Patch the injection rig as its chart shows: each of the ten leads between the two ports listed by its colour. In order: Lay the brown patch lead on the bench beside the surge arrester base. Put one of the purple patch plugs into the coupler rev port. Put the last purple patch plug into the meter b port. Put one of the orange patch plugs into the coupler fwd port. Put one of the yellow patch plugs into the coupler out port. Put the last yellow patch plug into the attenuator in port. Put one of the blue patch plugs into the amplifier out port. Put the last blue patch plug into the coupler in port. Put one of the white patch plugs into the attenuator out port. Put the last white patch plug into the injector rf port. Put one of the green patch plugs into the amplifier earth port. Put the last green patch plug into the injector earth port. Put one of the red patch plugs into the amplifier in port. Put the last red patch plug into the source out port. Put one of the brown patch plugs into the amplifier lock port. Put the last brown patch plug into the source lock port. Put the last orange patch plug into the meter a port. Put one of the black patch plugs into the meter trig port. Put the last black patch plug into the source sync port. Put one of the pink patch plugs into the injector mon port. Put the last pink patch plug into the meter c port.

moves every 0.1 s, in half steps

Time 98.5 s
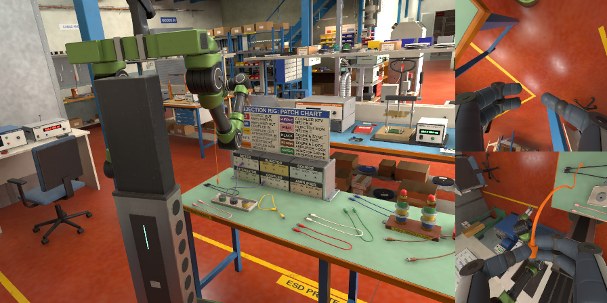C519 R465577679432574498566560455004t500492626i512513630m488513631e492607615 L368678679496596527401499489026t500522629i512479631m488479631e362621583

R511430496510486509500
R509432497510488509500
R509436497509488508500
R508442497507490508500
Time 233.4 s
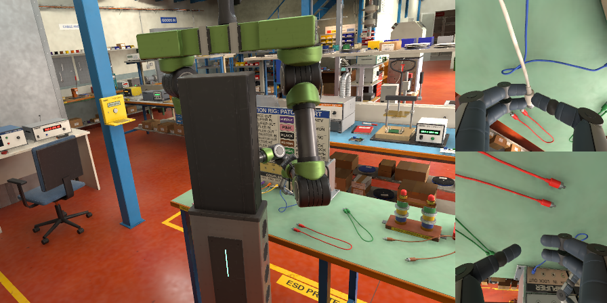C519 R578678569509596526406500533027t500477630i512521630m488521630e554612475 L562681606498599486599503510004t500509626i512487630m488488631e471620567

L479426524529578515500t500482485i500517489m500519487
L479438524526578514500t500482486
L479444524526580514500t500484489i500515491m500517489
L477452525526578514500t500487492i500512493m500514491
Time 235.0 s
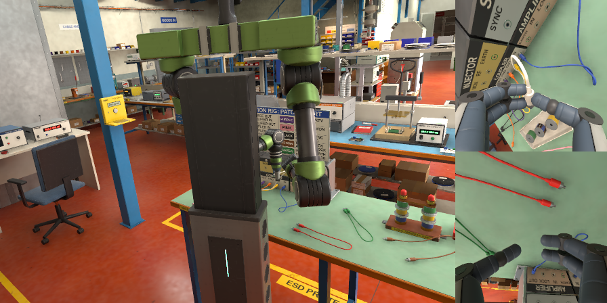C519 R578678569509596526406500533027t500477630i512521630m488521630e554612475 L548664626508585551494552415004t500509626i512487630m488488631e472620567

L472502529519580517500
L472500529519580519500
L474498528517580519500
L474496528516580522500
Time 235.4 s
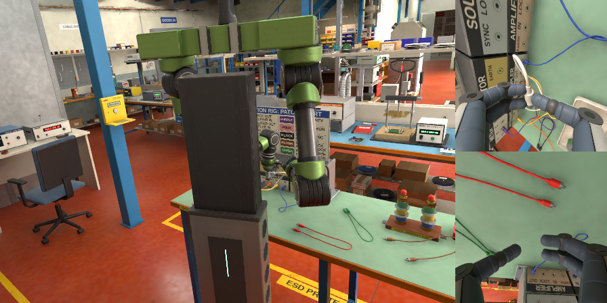C519 R578678569509596526406500533027t500477630i512521630m488521630e554612475 L544665631526581552449557436004t500509626i512487630m488488631e468621566

L474492528514580523500
L474490528513580525500
L472490529514580527500
L474490528512580528500
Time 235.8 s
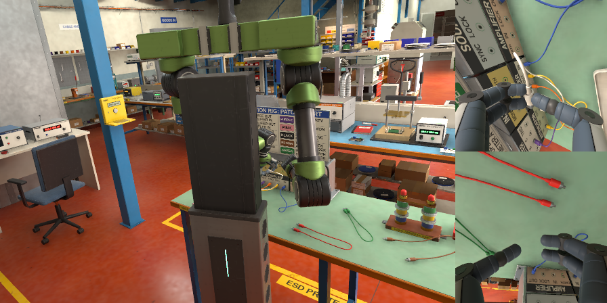C519 R578678569509596526406500533027t500477630i512521630m488521630e554612475 L540663636536582544419552471004t500509626i512487630m488488631e466621565

L474490530512580528500t500486491i500513493m500515491
L477490531510580528500t500484489i500515492m500517489
L479490531511578530500t500483487i500517490m500519488
L482494534511578530500t500482486i500517489m500520487
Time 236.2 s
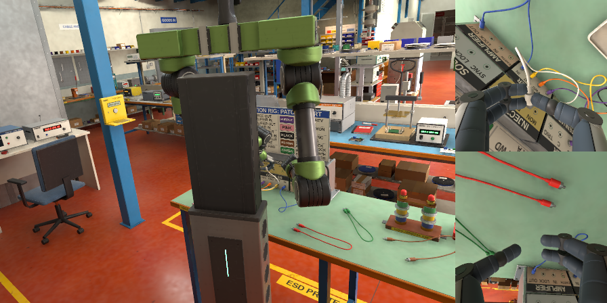C519 R577678569509596526406500533027t500477630i512521630m488521630e554612475 L536662641540586531408538513004t500508626i512487631m488487632e465621566

L485498537511578532500i500517489
L491506541511578532500
L498512547511578532500
L507530557511572530500
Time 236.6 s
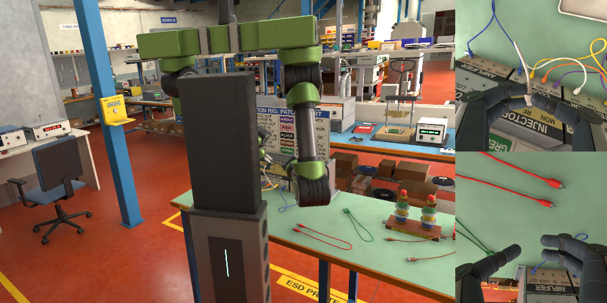C519 R577678569509596526406500533027t500477630i512521630m488521630e554612475 L535663648536591519418520554004t500508626i512487631m488487632e467620569

L518546564509562526500
L528556562506542517500
L532558556503522509500
L529548541
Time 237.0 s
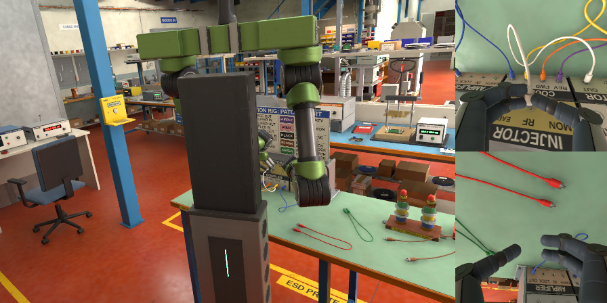C519 R578678569509596526406500533027t500477630i512521630m488521630e554612475 L540672658530594514431511572004t500508626i512487631m488487632e473618576

L520536527
L511520513502500499500
Lt500484489i500515491m500518489
Lt500487492i500512493m500515491
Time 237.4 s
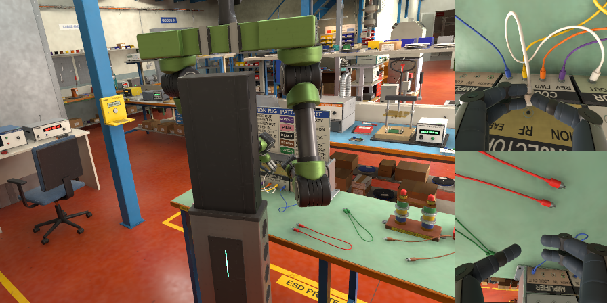C519 R578678569509596526406500533027t500477630i512521630m488521630e555612475 L542676661530594515432511572004t500508626i512487631m488487632e476616579

hold
hold
hold
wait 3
L503498501499498503500
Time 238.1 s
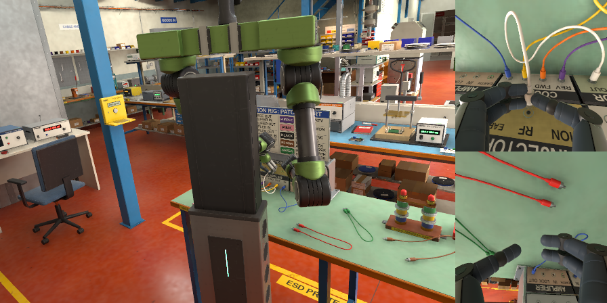C519 R578678569509596526406500533027t500477630i512521630m488521630e554612475 L542676661530594515431511572004t500508626i512487631m488487632e476616579

L508496504495496504500
L513496508492494507500
L516494509493494509500
L514496510494496506500
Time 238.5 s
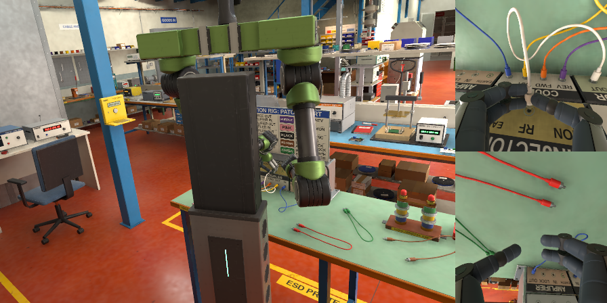C519 R578678569509596526406500533027t500477630i512521630m488521630e554612475 L544676662526596512429510570004t500508626i512487631m488487632e480614583

L512496509
L508498510
L508496510
L508496512t500485490i500514491m500517489
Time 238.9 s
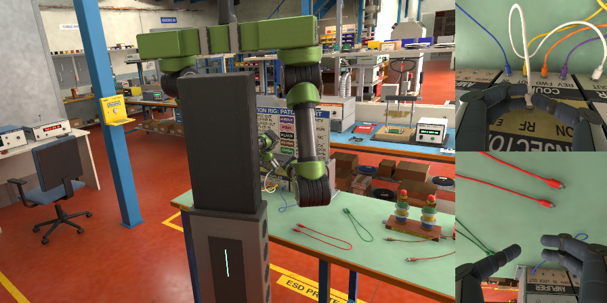C519 R577678569509596526406500533027t500477630i512521630m488521630e555612475 L545676663525596511429511569004t500508626i512487631m488487632e482612585

L509496514t500483488i500516490m500519488
L509496514t500482485i500518488m500520486
hold
Lt500482486
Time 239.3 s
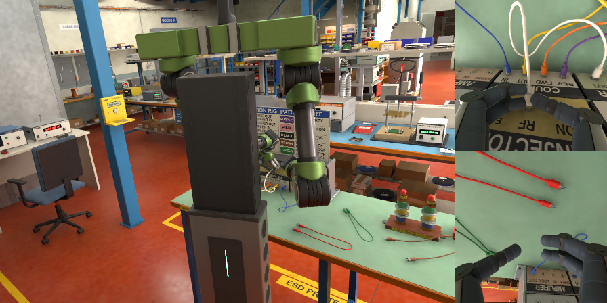C519 R577678569509596526406500533027t500477630i512521630m488521630e554612475 L546676664525596511429511569004t500508626i512487631m488487632e483611586

hold
hold
hold
L507496508
L511496513
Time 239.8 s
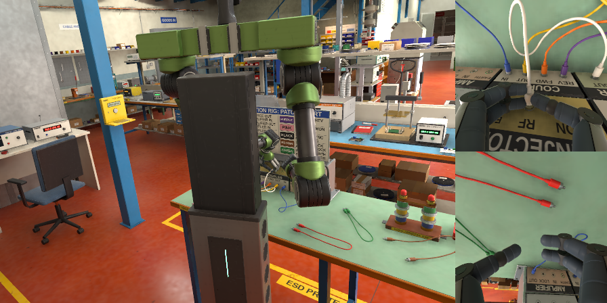C519 R577678569509596526406500533027t500477630i512521630m488521630e554612475 L546676665525596511429511569004t500508626i512487631m488487632e483611586

L514496516
L516494522
L519494525
hold
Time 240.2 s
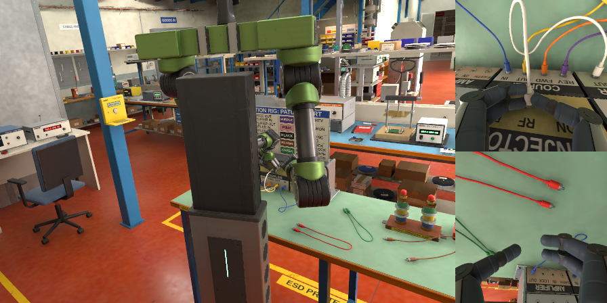C519 R577678569509596526406500533027t500477630i512521630m488521630e554612475 L546676665524596510429511569004t500508626i512487630m488487632e485610588

hold
L512496517
L508496510
L501498504
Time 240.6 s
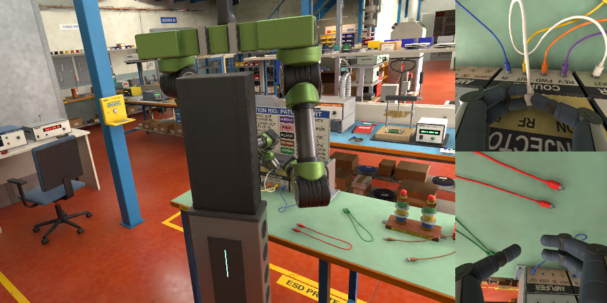C519 R577678569509596526406500533027t500477630i512521630m488521630e554612475 L546676665525596511429511569004t500508626i512487630m488487632e484610588

L497498499
L497498497
hold
L499498498
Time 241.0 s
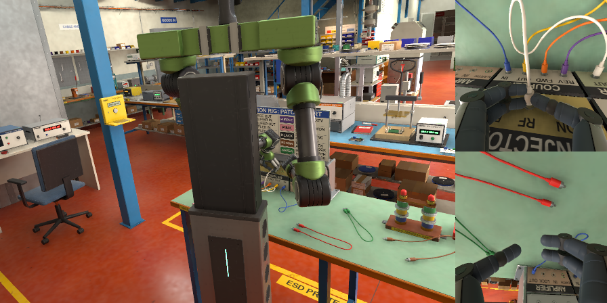C519 R578678569509596526406500533027t500477630i512521630m488521630e555612475 L546676665525596511429511569004t500508626i512487630m488487632e483611586

hold
Lt500483487i500516489m500520487
Lt500485490i500515491m500518489
Lt500487491i500513492m500516490
Lt500497497i500505496m500507494
Lt500510502i500495499m500496498
Lt500514503i500492500m500492499
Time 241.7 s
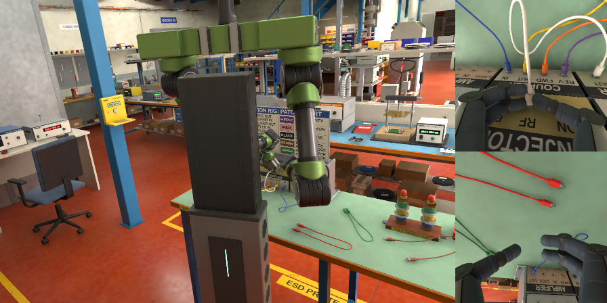C519 R578678569509596526406500533027t500477630i512521630m488521630e554612475 L546675665525596511429511569008t500512626i512486630m488486630e483611586

Lt500515504i500491501m500490500
Lt500509502m500493500
Lt500503501i500497501m500497500
hold
Lt500499500
Li500501500
L497498499
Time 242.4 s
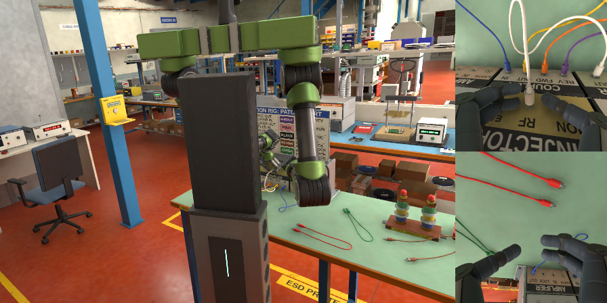C519 R578678569509596526406500533027t500477630i512521630m488521630e554612475 L546675665525596511429511569027t500523629i512479631m488478631e483611586

L497496499
R503500501 L497492499
R510500505500498500500 L497486497
R525502510500496500500 L493476492
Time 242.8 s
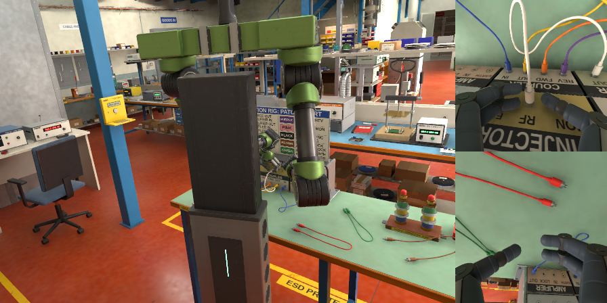C519 R579678570509596526405500532027t500477630i512521630m488521630e554612475 L546674665525596511429511569026t500522629i512479631m488478631e483611586

R541502520499494498500 L488462483
R563504529499492498500 L472450469500498500500
R583506539499488498500 L450446454501492502500
R605510546499486498500 L421456445501484502500
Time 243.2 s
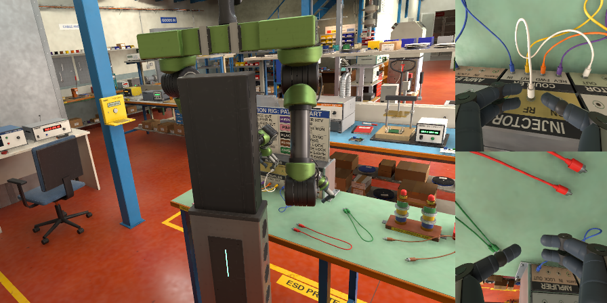C519 R589680575507596526404500528027t500477630i512521630m488521630e547615481 L541667660525596512427510568026t500522629i512479631m488478631e479614582

R622512553499482498500 L395472441501472504500
R634516555499480498500 L373492447501460504500
R639520558501480497500 L363510453502452506500
R633530553502480499500 L359524460502446506500
